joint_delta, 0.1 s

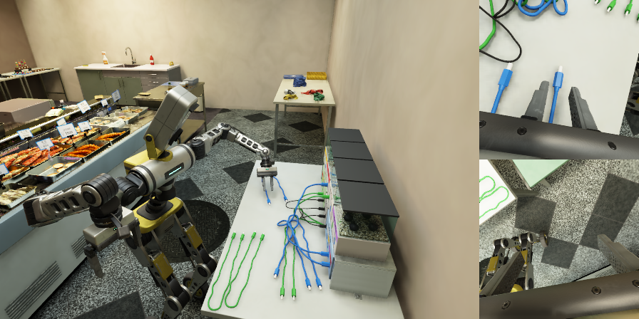R joints 165 69 -138 87 -69 115 -168, 350 -460 362, 0 0 -100, 0 -100 0, 110. L joints 90 101 -111 96 -48 55 -81, 358 443 68, 38 -55 -75, -82 -57 0, 31. Torso joints 378. Base. Camera 904 -748 911, -47 76 -45, 86 52 -2

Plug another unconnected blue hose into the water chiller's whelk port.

L498497495500503492491500 B500500500
